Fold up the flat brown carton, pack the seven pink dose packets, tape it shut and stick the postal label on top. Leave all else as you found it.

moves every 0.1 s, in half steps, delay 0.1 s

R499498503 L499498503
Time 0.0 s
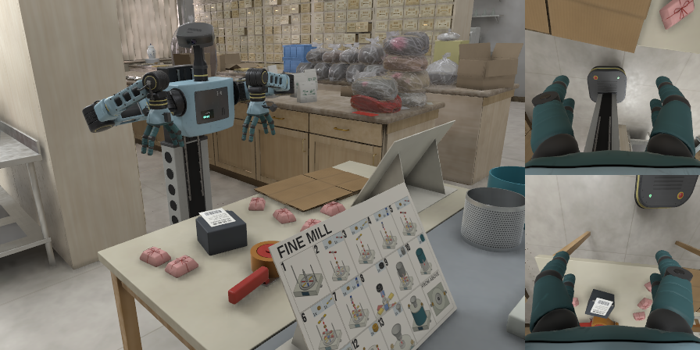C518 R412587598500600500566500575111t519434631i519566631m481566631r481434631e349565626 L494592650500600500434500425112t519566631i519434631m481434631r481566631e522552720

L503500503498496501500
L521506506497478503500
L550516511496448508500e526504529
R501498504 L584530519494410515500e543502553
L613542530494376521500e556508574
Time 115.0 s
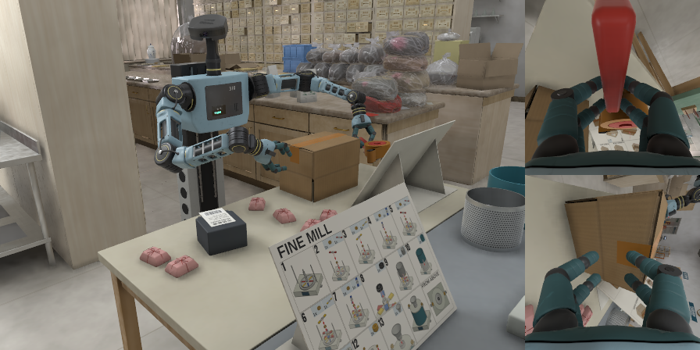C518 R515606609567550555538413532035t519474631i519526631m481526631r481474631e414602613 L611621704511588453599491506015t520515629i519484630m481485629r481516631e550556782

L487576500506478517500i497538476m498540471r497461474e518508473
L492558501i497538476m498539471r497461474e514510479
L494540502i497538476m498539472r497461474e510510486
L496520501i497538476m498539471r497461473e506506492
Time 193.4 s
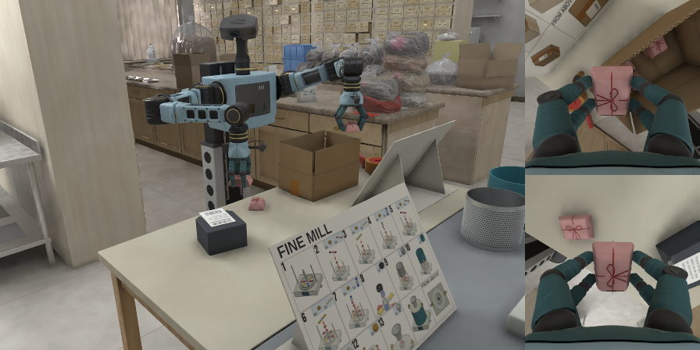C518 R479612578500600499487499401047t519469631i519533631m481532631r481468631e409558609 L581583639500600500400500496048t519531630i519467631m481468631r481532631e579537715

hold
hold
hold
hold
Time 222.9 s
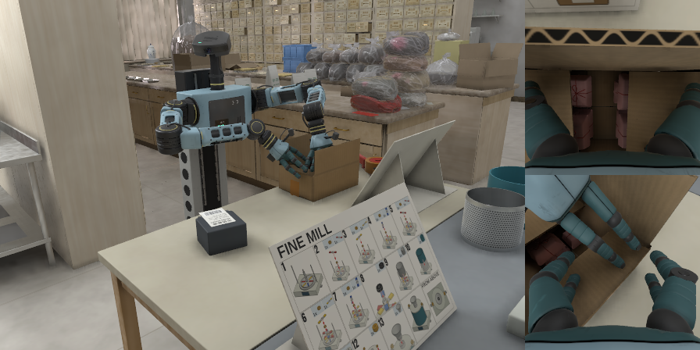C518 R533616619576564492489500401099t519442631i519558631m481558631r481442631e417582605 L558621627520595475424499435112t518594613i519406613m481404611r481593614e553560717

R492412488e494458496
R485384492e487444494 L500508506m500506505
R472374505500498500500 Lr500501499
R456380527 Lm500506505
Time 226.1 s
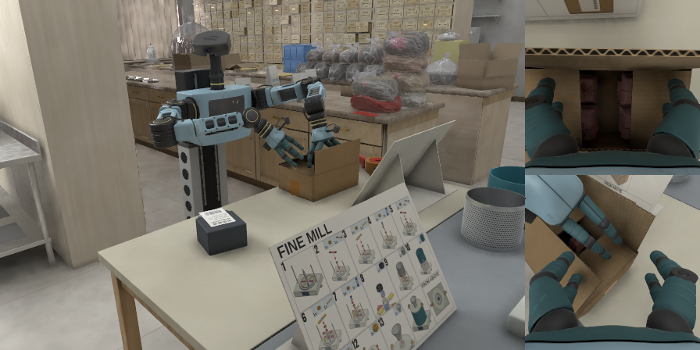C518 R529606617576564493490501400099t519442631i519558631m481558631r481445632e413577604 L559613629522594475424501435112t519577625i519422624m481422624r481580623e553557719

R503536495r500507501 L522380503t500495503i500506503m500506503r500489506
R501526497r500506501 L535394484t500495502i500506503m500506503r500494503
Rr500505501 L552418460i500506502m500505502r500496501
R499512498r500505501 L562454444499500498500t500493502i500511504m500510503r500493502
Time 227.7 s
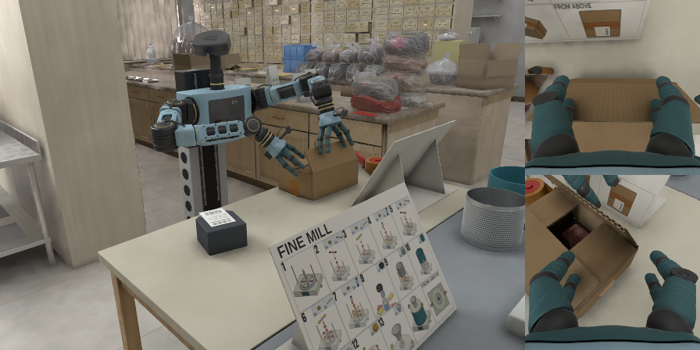C518 R530612616576564493490501400099t519442631i519558631m481558631r481441631e413579605 L566601628523594474424501436112t519566631i519434631m481433631r481567631e553553719

L482568523r500498501
L488562515r500497501
L492552509
R502508499 L496538506r500496502
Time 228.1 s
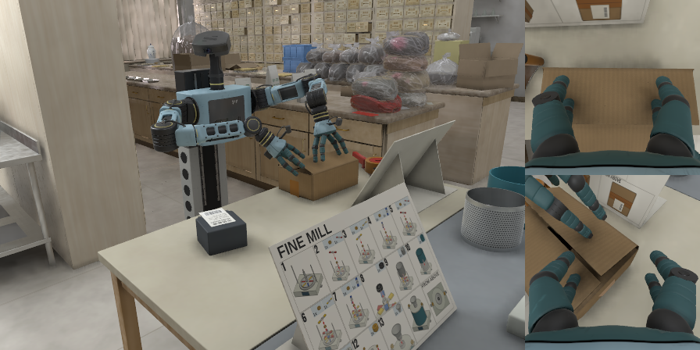C518 R530612616576564493490501401099t519442631i519558631m481558631r481442631e413580605 L562610633523594474424500436112t519566631i519434631m481433631r481568630e555555723

Lm500502500
hold
Lr500496502
Lr500495502
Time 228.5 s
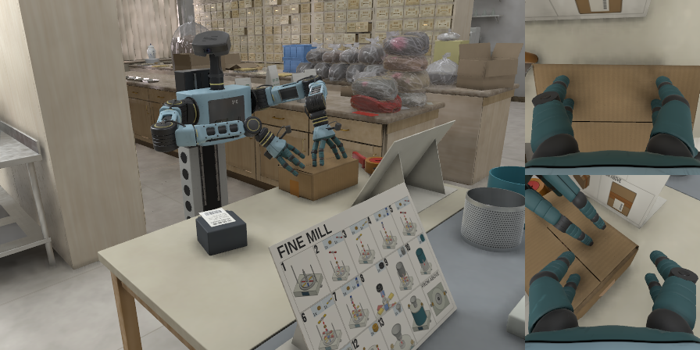C518 R530612616576564493490501401099t519442631i519558631m481558631r481442631e413580605 L561614633522594474424500436112t519566631i519434631m481433630r481568631e556557724

L500512500m500503501
R502502499 L502506499t500494500i500506500m500509501r500491501
R497478505 L506478494t500488500i500512500m500515501r500486501
R491448511 L513442489i500512500r500487501
R488418515 L518406492500494500500t500489500i500511500m500514501r500486501
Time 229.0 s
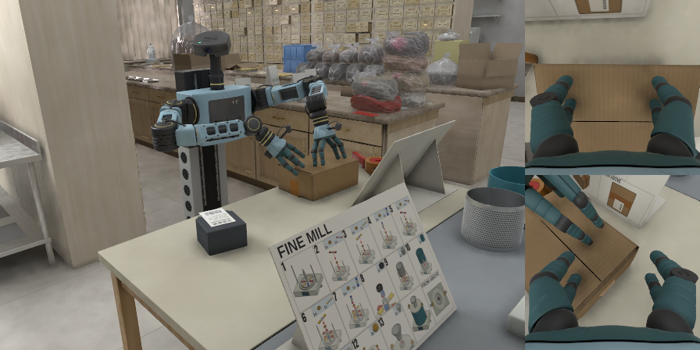C518 R530611616576564493490501401099t519442631i519558631m481558631r481445632e413579605 L562613633522594474423500436101t519558632i519441632m481440631r481562631e556557724

R485402518496500499500r500503501 L520390504497486503500t500489499i500511499m500513500r500487500
R488404515r500502500 L528394529490468509500t500489500i500511500m500512500r500488500
R491416511r500501500e504458501 L539410555485448518500t500489500i500511500m500512500r500489500
R496444508r500496499 L552436580479426526500t500488500i500512500m500512500r500488500
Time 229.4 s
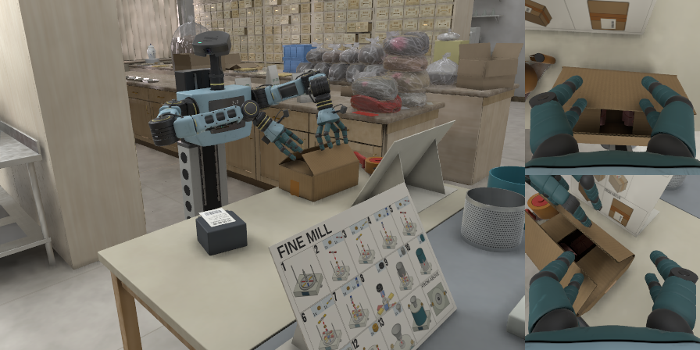C518 R528597618576564491489499401099t519442631i519558631m481558631r481448633e413574604 L566596634522594474430496428075t519545631i519454631m481455631r481548631e554551724

R499468504r500495499 L559458596475412533500t500488500i500512500m500512500r500488500
Rr500495499 L565480607474402536500t500488500i500511500m500512500r500488500
L566496611473400539500t500495500i500510500m500505500r500488500e524514612
L567516615475398540500t500495500i500505500m500505500r500495500
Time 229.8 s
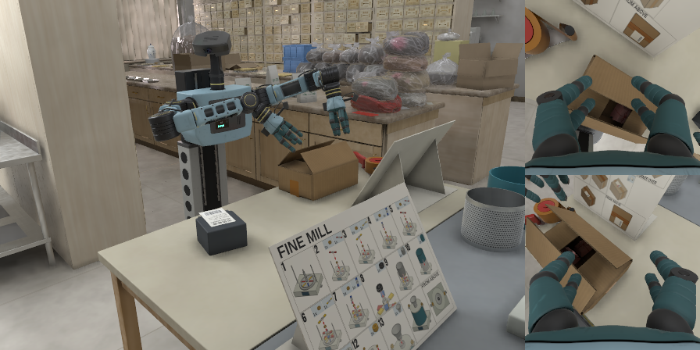C518 R528591618576564491490499401099t519442631i519558631m481558631r481444632e413570604 L576590648519594471474476407049t519531631i519466631m481468631r481535631e559550738

L567530615476398542500i500504500m500504500r500495500
L567546615476398544500t500496499i500504499m500505499r500497499
L567556613477398545500t500493498i500510498m500510498r500490498
L567560613479398545500t500501500i500501500m500501500r500498500
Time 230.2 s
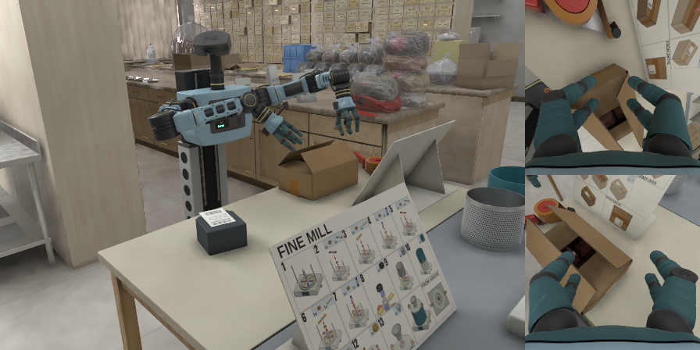C518 R528591618576564491490499401099t519442631i519558631m481558631r481443631e413570604 L587595666514593467534464413039t519527631i519472631m481472631r481529631e562555756

L567562613480398547500t500502501
L567562613482398546500
L567562613482400548500
L564562610484402547500
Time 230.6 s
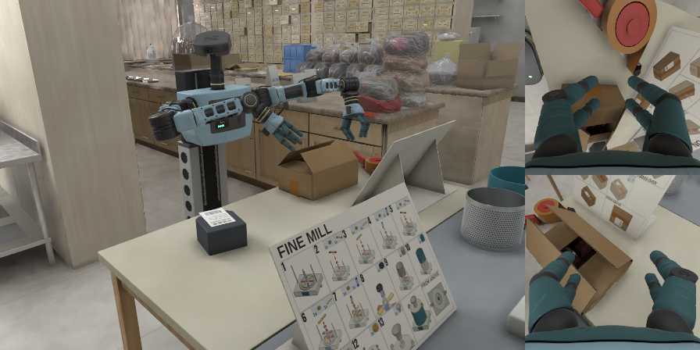C518 R528591619576564491490499401099t519442631i519558631m481558631r481443631e413570604 L598605684510592463583471452039t519528631i519473631m481473631r481527631e560563772

L562560606484406547500m500499500
L554552592486416540500
L544542576490432533500
L527526550494456521500
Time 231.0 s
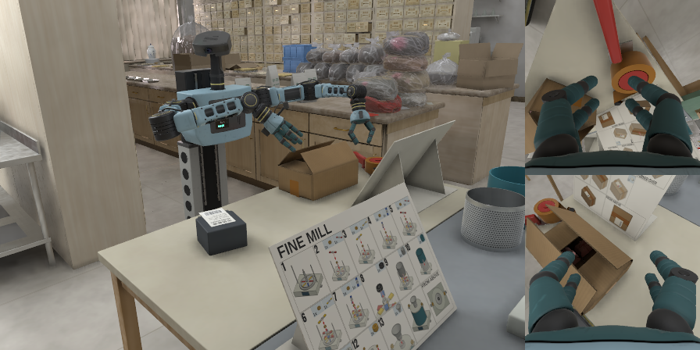C518 R528591619576564491490499401099t519442631i519558631m481558631r481443631e413570604 L608614700506591459600493501040t519528631i519472631m481472631r481527631e557568782

hold
hold
hold
hold
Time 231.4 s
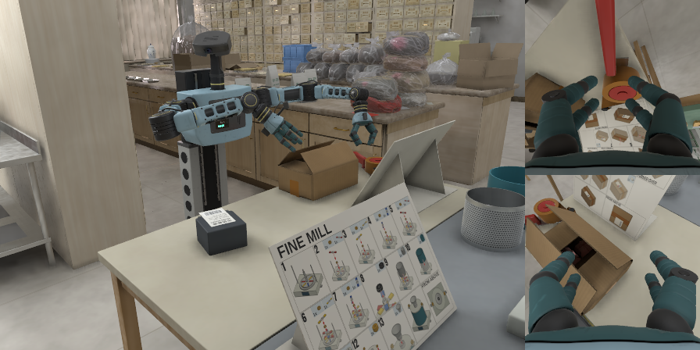C518 R528591618576564491490499401099t519442631i519558631m481558631r481443631e413570604 L611617705506591458599500515040t519528631i519472631m481472631r481527631e556570785

L498498501500500500500
hold
hold
L494524500500498500500
L489552499500494500500
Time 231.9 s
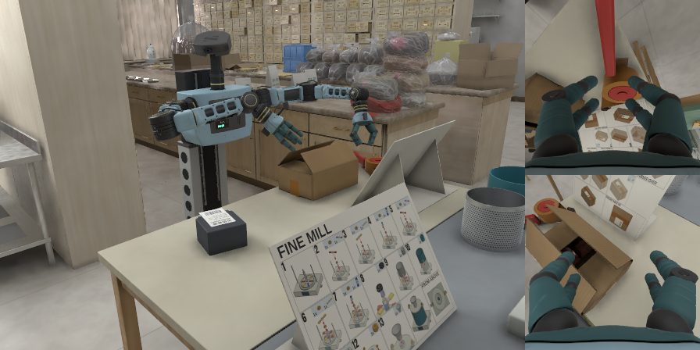C518 R528591619576564491490499401099t519442631i519558631m481558631r481443631e413570604 L611617705506591458599501515040t519528631i519472631m481472631r481527631e556570785

L487572500
L490578501499492498500
L490572501
L492562503
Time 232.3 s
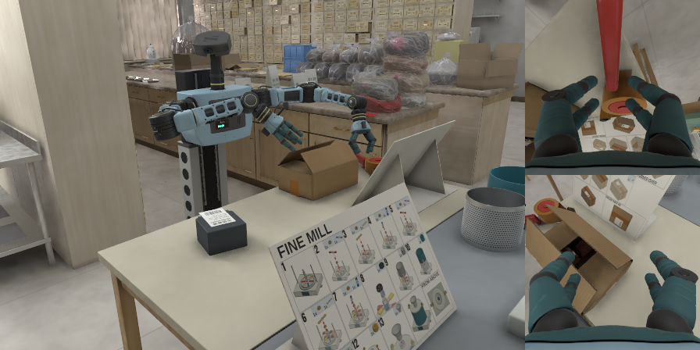C518 R528591619576564491490499401099t519442631i519558631m481558631r481443631e413570604 L610628705508591458598500519040t519528631i519472631m481472631r481527631e556571786

L494546500500498500500
L496534499
L498520501
L498510501
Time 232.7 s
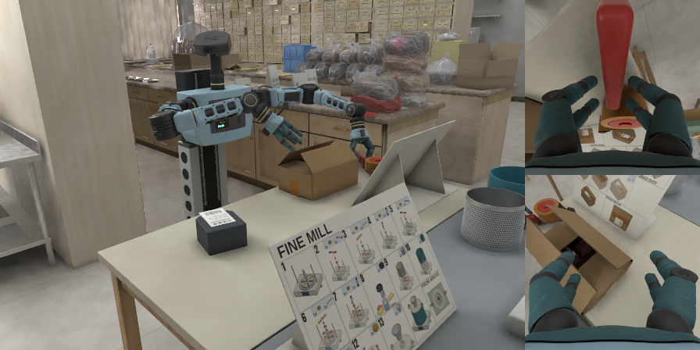C518 R528591619576564491490499401099t519442631i519558631m481558631r481443631e413570604 L609636705508591459598500520040t519528631i519472631m481472631r481527631e556573785

hold
hold
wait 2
Re508530499 Le501498497
Re513558502
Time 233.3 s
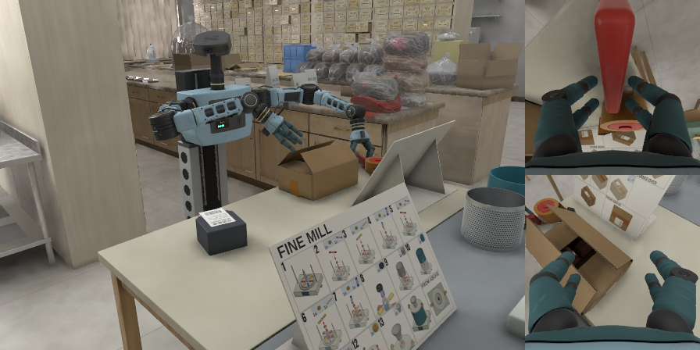C518 R528591619576564491490499401099t519442631i519558631m481558631r481443631e413570604 L609637705508591459598500520040t519528631i519472631m481472631r481527631e556573785

Re521580506
Re525588511
Re533592518
Re535592524
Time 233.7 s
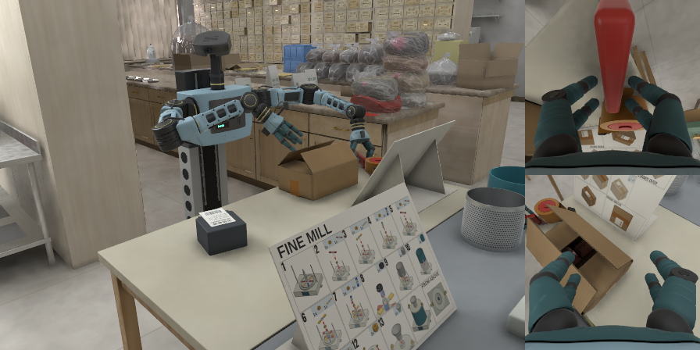C518 R528591619576564492490499401099t519442631i519558631m481558631r481443631e416580605 L609637705508591459598500520040t519528631i519472631m481472631r481527631e556573785

Re528572522
hold
hold
hold
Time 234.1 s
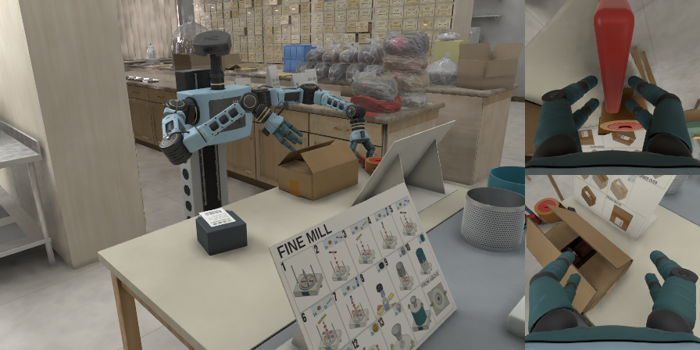C518 R528591618576564492490499401099t519442631i519558631m481558631r481443631e421592608 L610637705508591459598500520040t519528631i519472631m481472631r481527631e556573785

hold
Lt500498500i500501500m500501500r500499500
Lt500494500i500505500m500505500r500495500
hold
Lt500494500i500505500m500505500r500495500
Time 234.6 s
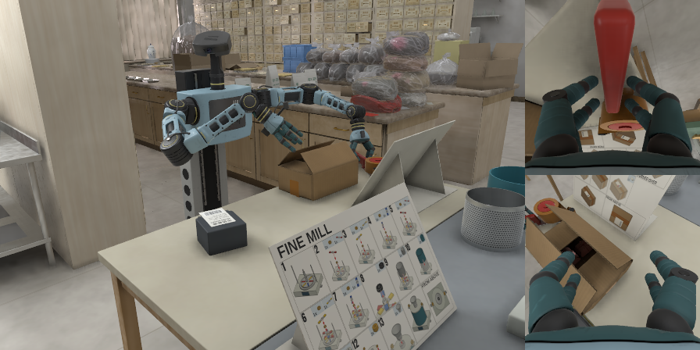C518 R528591618576564491490499401099t519442631i519558631m481558631r481443631e421593608 L609637705508591459598500520034t519525631i519474631m481474631r481525631e556573785

Lt500494500i500505500m500505500r500495500
Lt500494500i500505500m500505500r500495500
Lt500494500i500505500m500505500r500495500
Lt500499500i500505500m500505500r500495500
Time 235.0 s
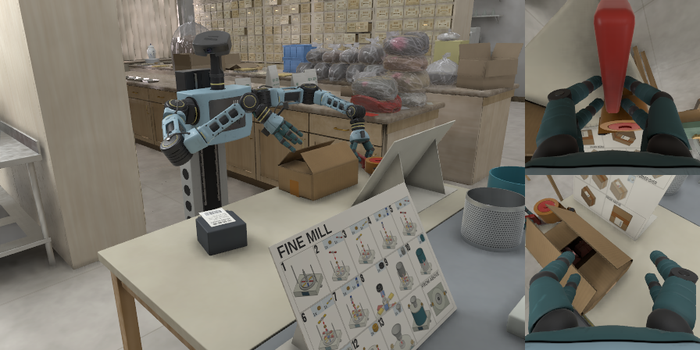C518 R528591619576564491490499401099t519442631i519558631m481558631r481443631e421593608 L610637705508591459598500520022t519518632i519480631m481480631r481520631e556572785

Li500505500m500504500r500495500
Li500500499m500499500r500495500
Lt500490497i500511496m500510497r500489496
Lt500479491i500528486m500527487r500473486
Lt500471484i500541474m500540474r500461473
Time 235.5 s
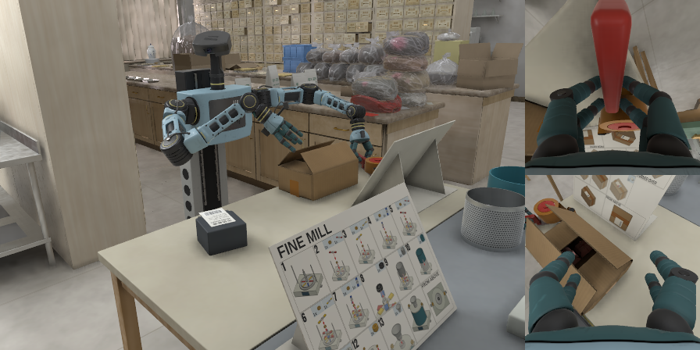C518 R528591618576564491490499401099t519442631i519558631m481558631r481443631e421593608 L610637705508591459598500520018t519516631i519482631m481482631r481516631e556572785

R514500516501500496500 L496488501t500471483i500542471m500541471r500460471
R542502543499500492500 L498474501t500472484m500541472r500461472
R570504572499498485500 L497452499
R590504588498498482500 L497428499i500541472
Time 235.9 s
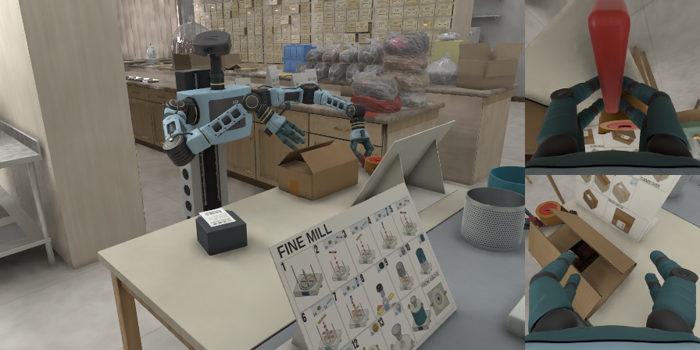C518 R532591622578562491490499401099t519442631i519558631m481558631r481443631e423593609 L609635705508591459598501520015t519514630i519483631m481484631r481515631e556572785

R600504598499498479500 L491402492498504494500
R603504603499498477500 L485380486497510491500
R599510602499498477500 L475364475498516486500
R592516594499498479500e581524560 L467356463496524480500e502474493
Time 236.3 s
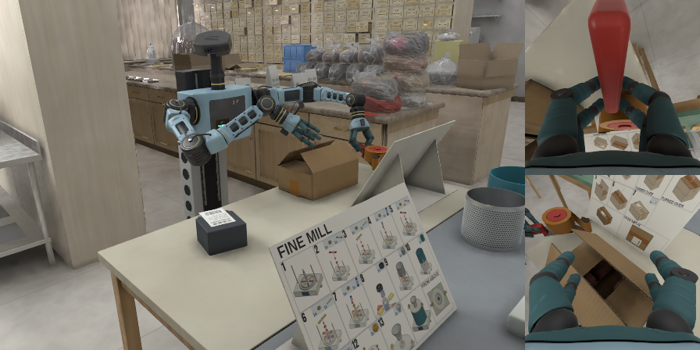C518 R549592637584554492490500400099t519442631i519558631m481558631r481443631e437595614 L609621704509591459598498517015t519514630i519483631m481484631r481515631e555571786

R574532577499498484500 L456352451496530476500e506468485
R552550556500498487500 L452350444497534472500
R528564535 L450350443496536470500
R513572519 L446350440496536470500
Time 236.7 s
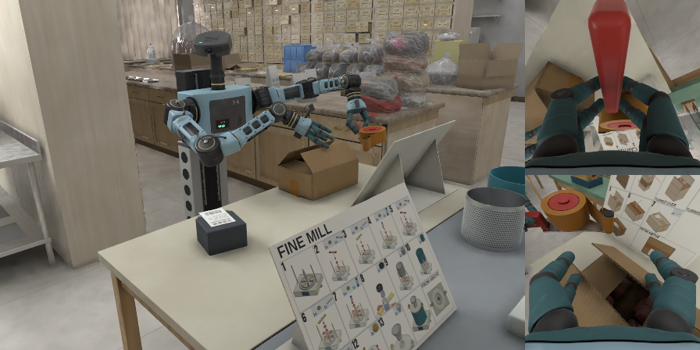C518 R561598649588547492491500400099t519442631i519558631m481558631r481443631e447599623 L603598696513589457599486502015t519514630i519483631m481484631r481515631e556566785

R503572508 L446354438496538468500
R501566502499500498500 L443360435496540468500
R498558501 L438372426498544461500
R497546499 L430384416498550456500e506446448
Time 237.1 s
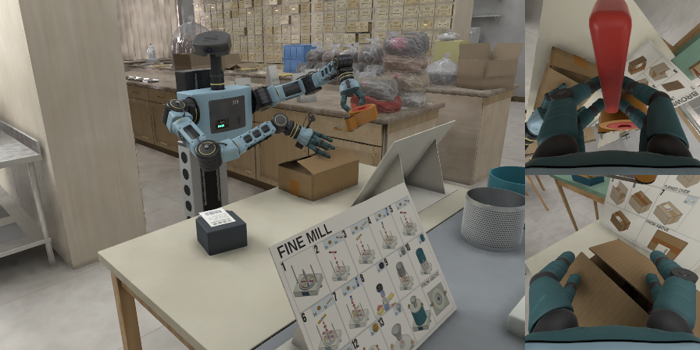C518 R563608650589545492492500400099t519442631i519558631m481559631r481442631e446604625 L594575686519586453593469481015t519514630i519483631m481483631r481515630e558560778

R497536499m500498500 L422394406500554449500e502442442
Rr500499499 L416402399501558447500e499442439
Rr500498499 L413408396504558442500e496444432
L412414394505558439500e492444425
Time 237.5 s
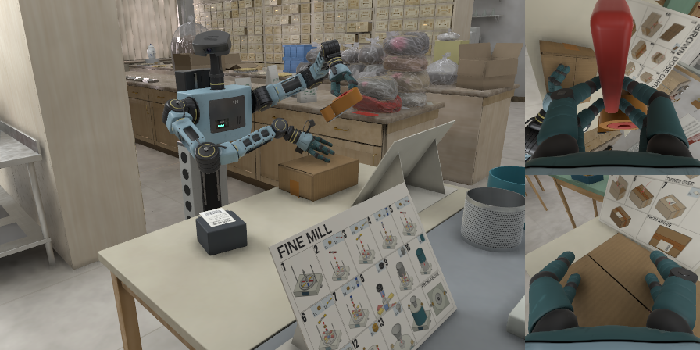C518 R563612650589545492491500400099t519442631i519558631m481558631r481443631e445606626 L583558671527581447572447455015t519514630i519483631m481483631r481515630e558550769

Rm500499501 L409420391507558439500e484442421
L409428389508556436500
L408440387510556436500
Rr500498500 L406454388512554433500
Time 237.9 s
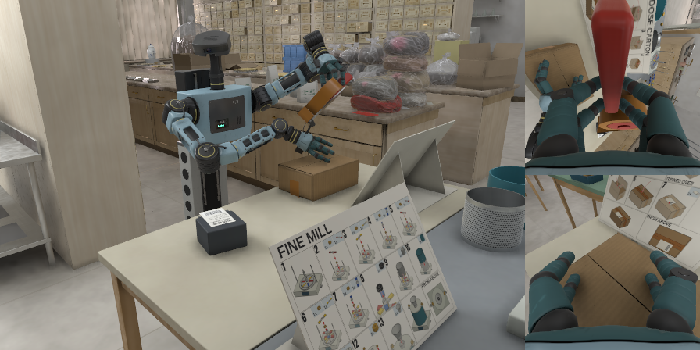C518 R562612650589545492491500400099t519442631i519558631m481558631r481443631e445607626 L569546654536573441532431434015t519514630i519483631m481483631r481515630e556541756

L405466386515552432500
L405476386517550429500
L407482385519550429500e451462409
L407484385519548429500e443464409
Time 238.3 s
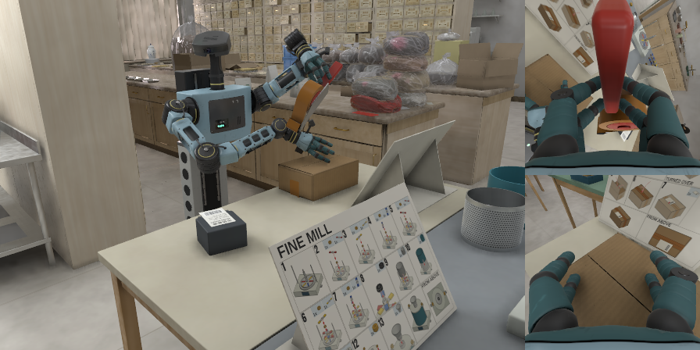C518 R562612650589544492491500400099t519442631i519558631m481558631r481442631e445607626 L554540635544563436484436425015t518514630i519483631m481483631r481515630e551533741

L408484387520546426500i500541471r500462473
L409488389522542425500
L408494393522538427500
L409504404524534433500
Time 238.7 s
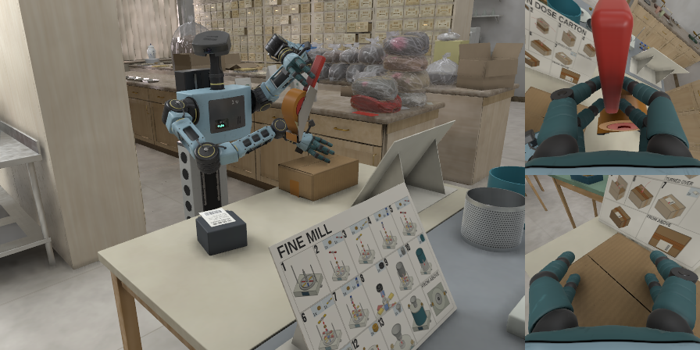C518 R562612650589544492491500400099t519442631i519558631m481557631r481442631e445607626 L539538617551552431443461428015t518514630i519483631m481483631r481515630e540528726

Rm500500501 L409526423523526442500
L411552447520518453500
Rm500501500 L412578470520510464500
Rm500501500r500498500 L415596486518506473500
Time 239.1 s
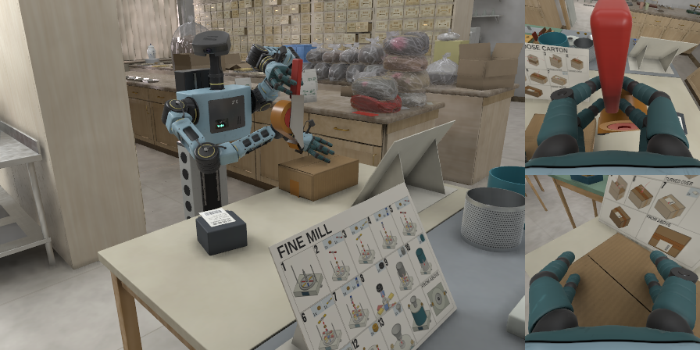C518 R562612650589544492491500400099t519442631i519558631m481557632r481442631e445607626 L524543605557543430425491434015t518514630i519483631m481483631r481515630e528527713

L420610495518504477500
L430618500515502480500
L444624504513500483500
Rm500502499 L458626506512500485500e466530461
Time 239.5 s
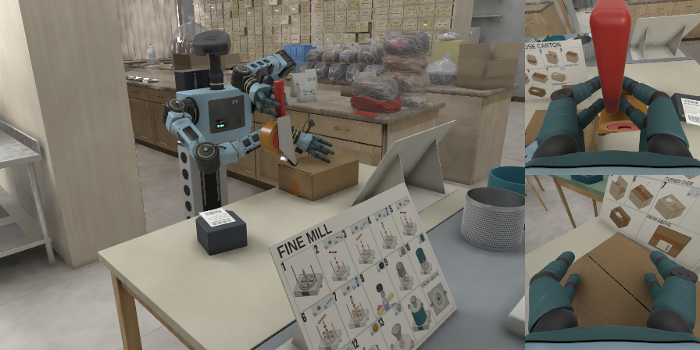C518 R562612650589544492491499400099t519442631i519558631m481557632r481442631e445606626 L512561603561542433424508435015t518514630i519483631m481484631r481515630e520529705

L471618508511500490500e472530465
Rr500499499 L479602507508500493500
L487572506507500496500
L494540506503500497500
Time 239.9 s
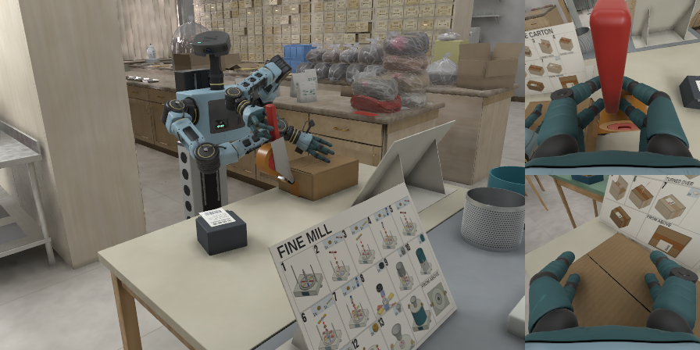C518 R562612650589544492491499400099t519442631i519558631m481557631r481442631e445607626 L507579604564542435425516436015t518514630i519483631m481484631r481515630e515534699

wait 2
Rm500503499
hold
Rm500503500
hold
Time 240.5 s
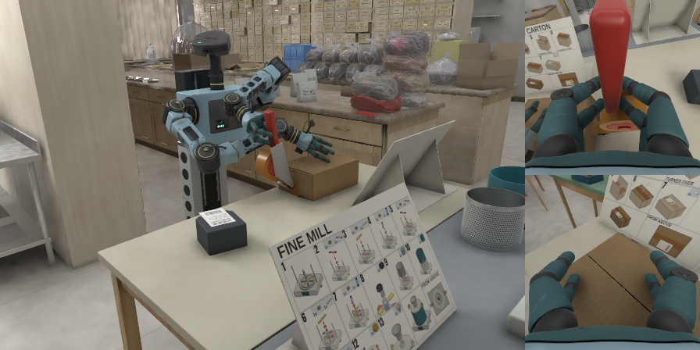C518 R562612650589544492491500400099t519442631i519558631m481558631r481442631e445607626 L506583604564542436425518436015t518514630i519483631m481484631r481515630e514535698

L503498501
hold
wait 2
L503498503
Rm500503499 L511496509504500494500
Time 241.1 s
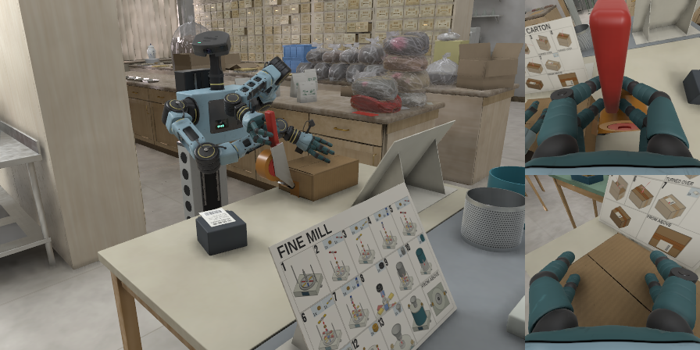C518 R562612650589544492491500400099t519442631i519558631m481558631r481442631e445607626 L506583604564542436425518436015t518514630i519483631m481484631r481515630e514535698

L520496517511500488500
L526494523513500483500
L529490524515500482500
L523482520514500485500t500473485m500540471r500462474
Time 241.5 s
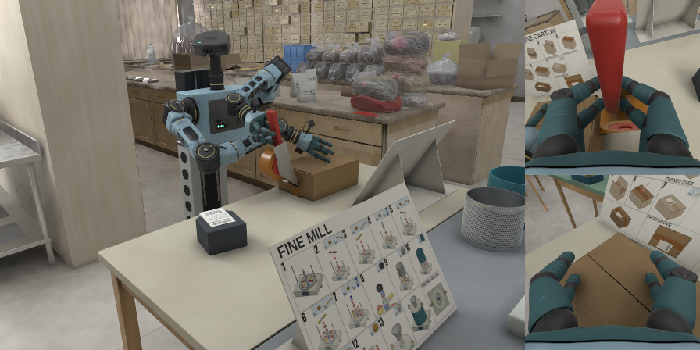C518 R562612650589544492491500400099t519442631i519558631m481558631r481442631e445607626 L509582606567541438426525437015t519514630i519483631m481484630r481516631e515534699

L520472517511500488500
Rr500499500 L515462512t499475486m500538472
Rm500504499 L509454510
L509452510501498497500
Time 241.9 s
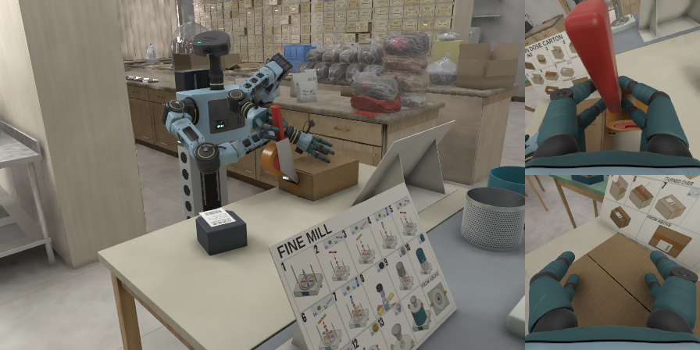C518 R562612650589544492491500400099t519442631i519558631m481557631r481441631e445607626 L512578608568541439427530439015t519513629i519482631m481486630r481518631e516532701

L509452510497498503500
L515454514488500515500
Rr500499501 L521458518480500523500
Rm500505499 L528462527472500530500
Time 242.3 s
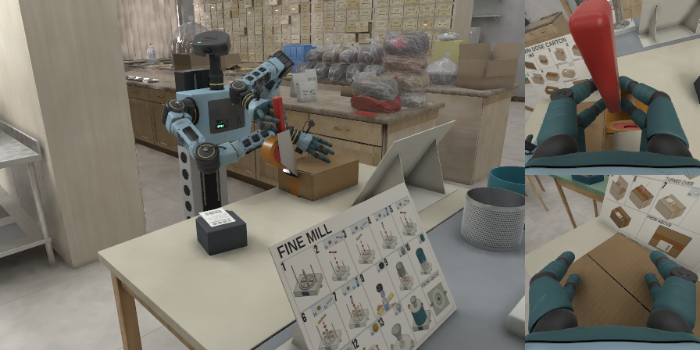C518 R562612650589544492491500400099t519442631i519558631m481557631r481442631e445607626 L513571609566542437426523437015t519513630i519482631m481486630r481517631e518530704

L533466531469500533500t500475487i500543469r500458473
Rr500499500 L542470539469500533500
L550474544473500532500
Rr500499499 L556478549475500532500
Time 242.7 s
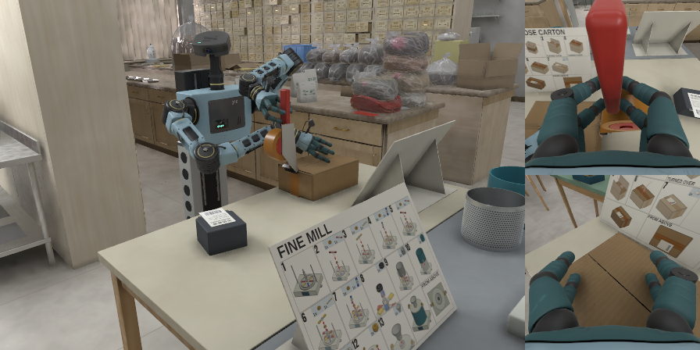C518 R562612650589544493492500400099t519442631i519558631m481558631r481442632e445607626 L518566614558542430424498435015t519515630i519484630m481485630r481516631e528528712

L557482553474500530500
L559486552474500530500e567512581
Rr500498499 L559492552476498529500
L559498552478498528500
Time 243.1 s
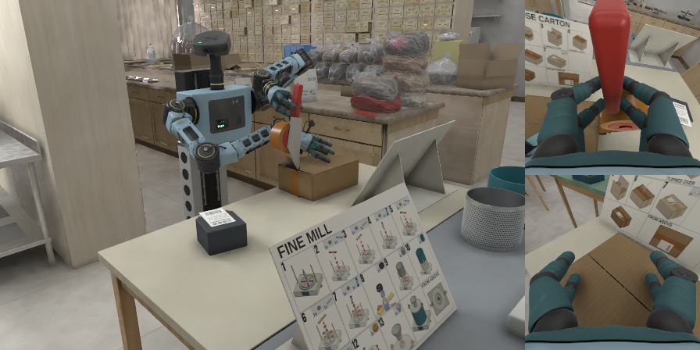C518 R562612650589545493492500400099t519442631i519558631m481559631r481443631e445607626 L528563622551541424426477437015t519515630i519484630m481485630r481516631e540529724

L557506551479500526500
R499510498 L552514548480500521500
R497508499 L545518542485500518500
R494502502 L539518536489500512500
